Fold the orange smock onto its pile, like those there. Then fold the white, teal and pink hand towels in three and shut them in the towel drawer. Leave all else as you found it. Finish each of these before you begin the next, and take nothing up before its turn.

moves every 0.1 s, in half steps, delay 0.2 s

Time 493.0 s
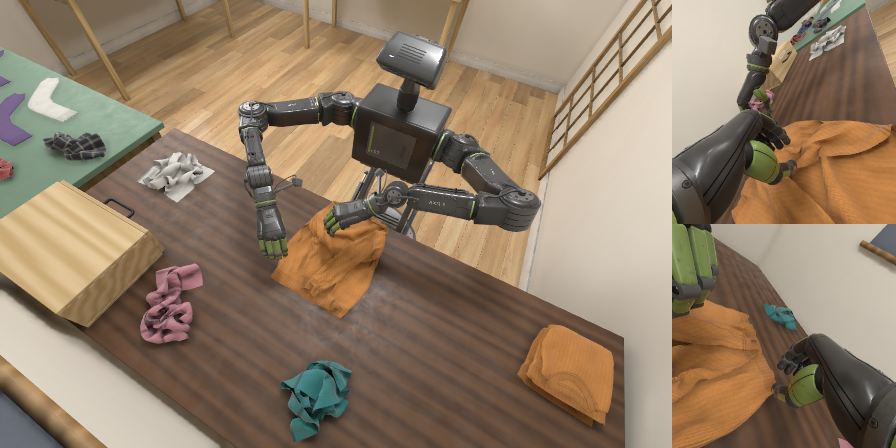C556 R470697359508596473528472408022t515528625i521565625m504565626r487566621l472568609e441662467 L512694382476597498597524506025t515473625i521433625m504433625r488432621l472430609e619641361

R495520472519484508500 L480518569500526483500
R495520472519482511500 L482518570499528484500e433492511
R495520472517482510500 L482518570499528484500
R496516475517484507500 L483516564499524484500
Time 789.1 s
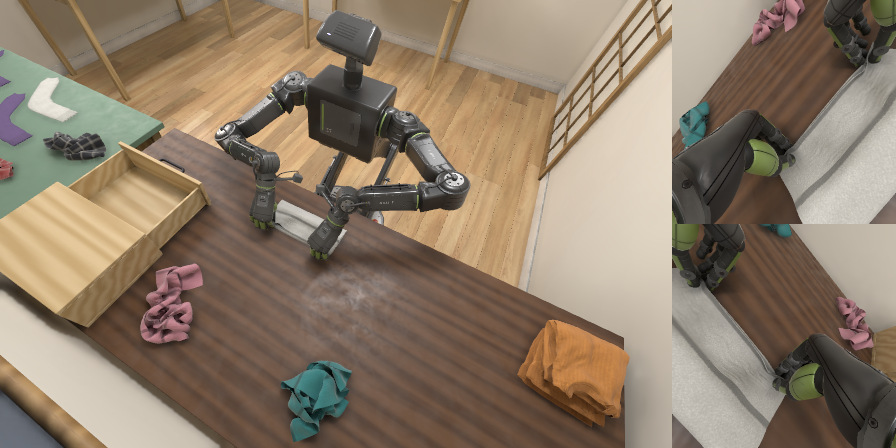C556 R456715396502600508480508402001t516536625i522552626m504553626r488557621l473555609e414689473 L500716372506600506574491567002t516463625i522447627m504446626r487447622l472447610e591657389

Rt502529488i497483493m501493496 Lt500486496i499509497m500503498r500503500
Rt505542477i497474487m501489493 Lt502469487i498516493m501507495
Rt505545473i495474486m501487493 Lt505456476i497524488m501510493
Ri492476487 Lt505455473i497527486m501512493
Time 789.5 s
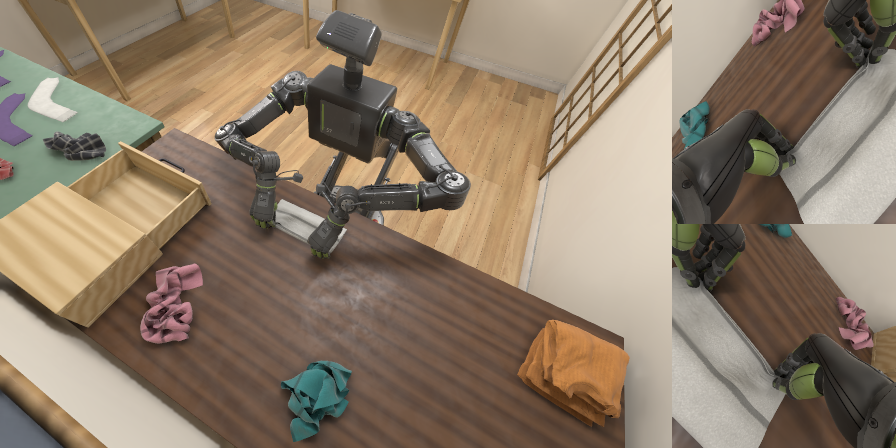C556 R456715396502600508480508402000t516537625i523551626m504551626r488549622l473549609e414690473 L500716372506600506574491567000t516464626i522449626m504450626r487453622l473451610e591657389

R498502503i495473486 L503502500
Rt505543475 Lt505459475
hold
hold
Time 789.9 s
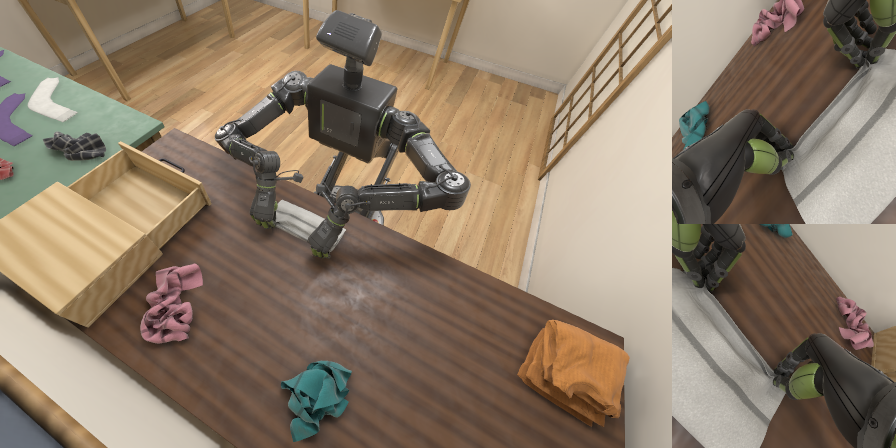C556 R457715396502600508480508402000t517539625i522552626m508550625r488547621l473548609e414690473 L500716372507600506574491567000t517457624i522447627m502452624r487453622l473451610e591657389

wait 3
R499492504 L503490502
R500480507 L507478505
R500474510 L507470507
R502470511 L507470507
R503470510 L505470506
